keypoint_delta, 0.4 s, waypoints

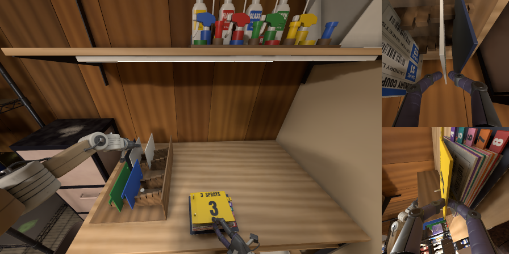R 97 602 232, -52 28 80, 3 95 -32, 0, tips 0 -6 145, 0 8 146. L -341 508 586, -3 70 71, -100 0 -4, 11, tips 0 14 146, 0 -14 147. Base. Head -2 32. Camera 1502, 0 53 85, 100 0 0

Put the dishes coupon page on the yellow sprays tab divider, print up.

R500489506501527493502525488t500526484i500461471 L500500500505501501496501500t500500500 B500500500 E501500
